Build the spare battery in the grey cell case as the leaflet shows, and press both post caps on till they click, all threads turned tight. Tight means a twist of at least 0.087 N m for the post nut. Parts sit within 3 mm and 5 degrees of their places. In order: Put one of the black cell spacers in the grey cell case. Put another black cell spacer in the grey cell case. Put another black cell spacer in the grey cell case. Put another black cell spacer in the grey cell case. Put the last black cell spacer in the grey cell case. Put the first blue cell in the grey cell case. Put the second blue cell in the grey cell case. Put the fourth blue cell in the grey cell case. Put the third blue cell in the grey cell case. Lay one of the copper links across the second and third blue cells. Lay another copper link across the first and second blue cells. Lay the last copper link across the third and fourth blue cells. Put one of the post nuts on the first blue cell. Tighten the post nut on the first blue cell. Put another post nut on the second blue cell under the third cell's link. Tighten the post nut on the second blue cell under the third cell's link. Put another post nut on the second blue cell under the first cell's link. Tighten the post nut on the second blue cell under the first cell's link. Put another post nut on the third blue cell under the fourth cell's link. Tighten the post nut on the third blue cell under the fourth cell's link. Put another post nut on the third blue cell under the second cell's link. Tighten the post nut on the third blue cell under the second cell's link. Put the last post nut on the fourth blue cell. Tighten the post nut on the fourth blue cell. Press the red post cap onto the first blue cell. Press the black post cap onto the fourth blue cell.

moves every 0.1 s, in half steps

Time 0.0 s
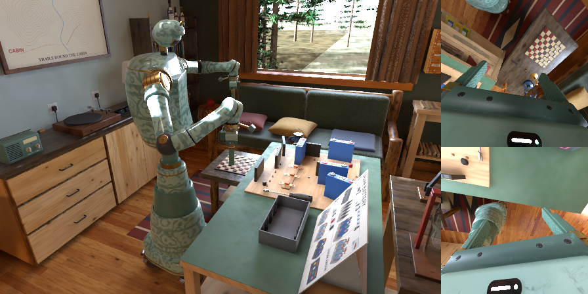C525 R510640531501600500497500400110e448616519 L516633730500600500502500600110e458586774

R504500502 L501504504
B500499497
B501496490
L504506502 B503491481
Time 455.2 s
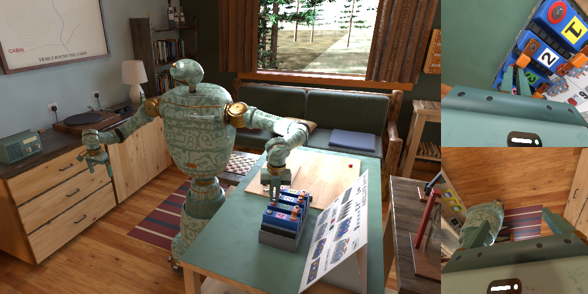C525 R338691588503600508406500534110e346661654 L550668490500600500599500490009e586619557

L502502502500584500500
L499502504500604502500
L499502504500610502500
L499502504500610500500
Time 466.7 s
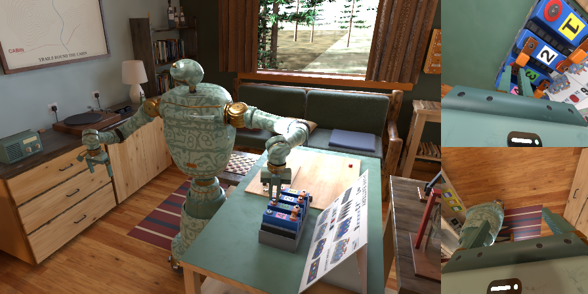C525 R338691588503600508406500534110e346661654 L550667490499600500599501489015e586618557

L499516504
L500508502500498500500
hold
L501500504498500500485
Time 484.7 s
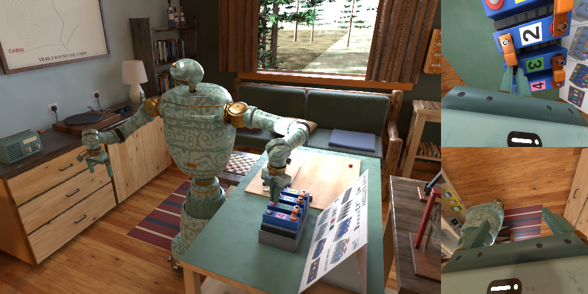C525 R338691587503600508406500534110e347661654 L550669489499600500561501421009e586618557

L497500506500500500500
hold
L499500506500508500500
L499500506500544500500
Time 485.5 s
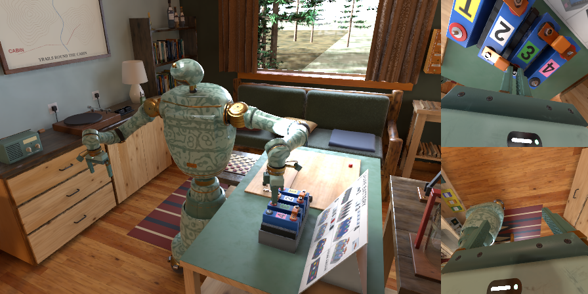C525 R338691587503600508406500534110e347661654 L550669489501600500487500401009e586619557

L499500508502608500500
L499500508502586500500
L499500508500562502500
L499500510500550500500e483508478
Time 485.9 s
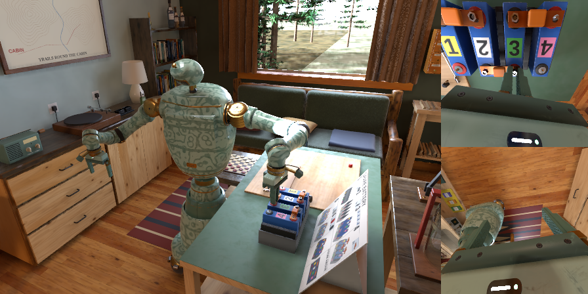C525 R338691587503600508406500534110e347661654 L550669489500600500436500423009e586620557

L499500510502546500500
L499500510502542500500
L499500510502538500500
L499500510502534500500
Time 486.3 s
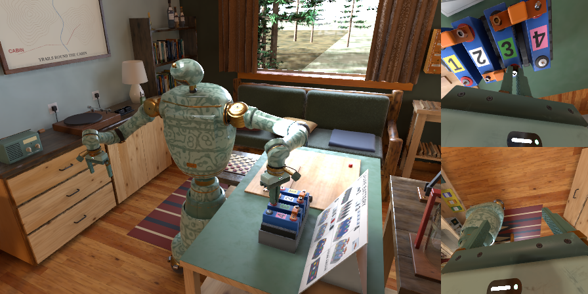C525 R338691587503600508406500534110e347661654 L550669489501600500417501444009e586620557

L501500510502530500500
L501500510502526500500
L501500510502524500500
L501500510502520500500
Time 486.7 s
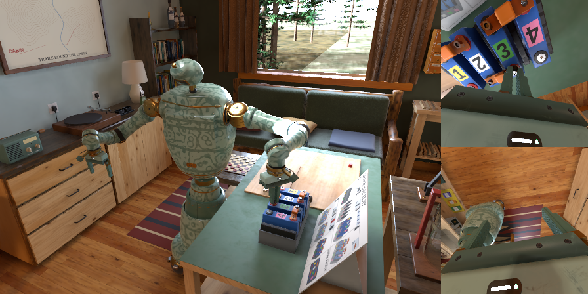C525 R338691587503600508406500534110e347661654 L550669489501600500409501458009e586620557

L501500510500516500500
L501500510500514500500
L501500510502510500500
hold
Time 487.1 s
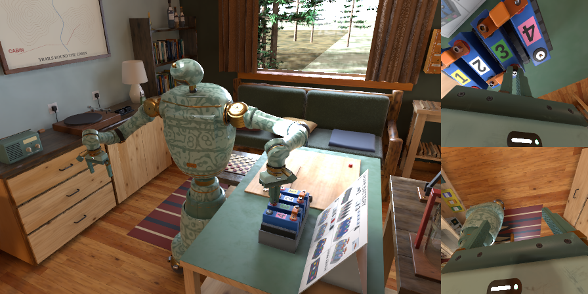C525 R338691587503600508406500534110e347661654 L550669489501600499406500465009e586620557

L501500510502504500500
hold
hold
L499500506500500500500
hold
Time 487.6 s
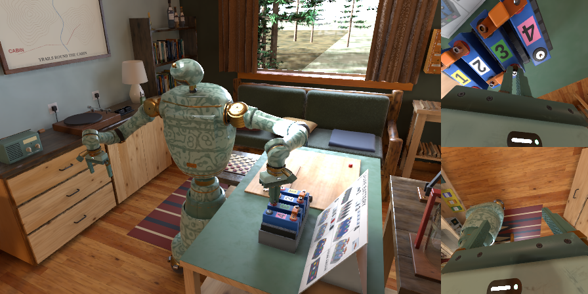C525 R338691587503600508406500534110e347661654 L550669489500600499406500465009e586620557

hold
hold
L499500506500500500500
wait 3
L499500506500502500510
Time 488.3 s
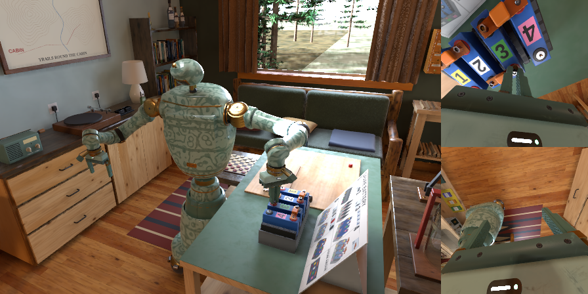C525 R338691587503600508406500534110e347661654 L550669489501600499406500465011e586620557

L499500506500502500504
hold
hold
hold
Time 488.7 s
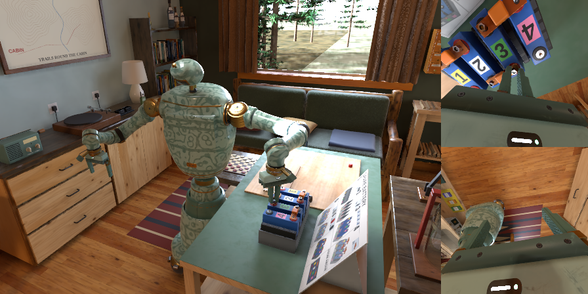C525 R338691588503600508406500534110e347661654 L549669489501600499406500466013e586620557

L503488504502500500500
L505464505502500500517
L514452504500492500500
L528454502500482498500
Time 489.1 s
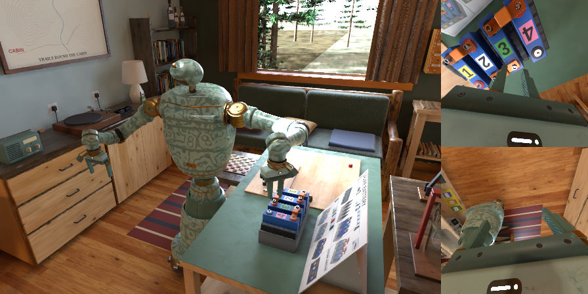C525 R338691587503600508406500534110e347661654 L551661489501600500407500462030e586619556

L541470493500466500500
L559480481500448500500
L577482480500434500500
L587480485500426500500
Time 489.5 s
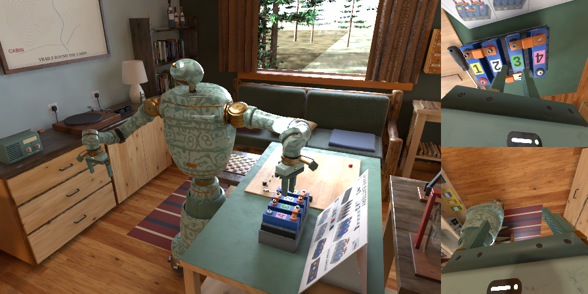C525 R338691587503600508406500534110e347661654 L564656485500600501429501429030e586617557

L592478492500422500500
L591480496500422500500
L593480502498420500500
L593480510498420500500
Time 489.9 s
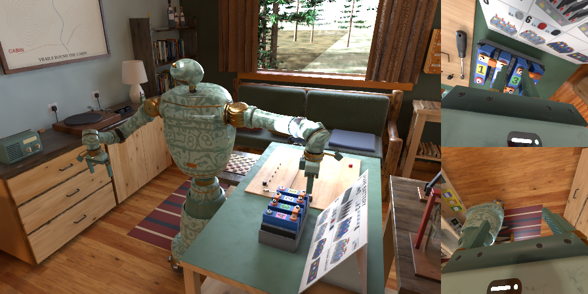C525 R338691587503600508406500534110e347661654 L583652484499600501479500402030e587615557

L592480520500420500500
L589480528500422498500
L586480537500422498500
L583480545500422500500
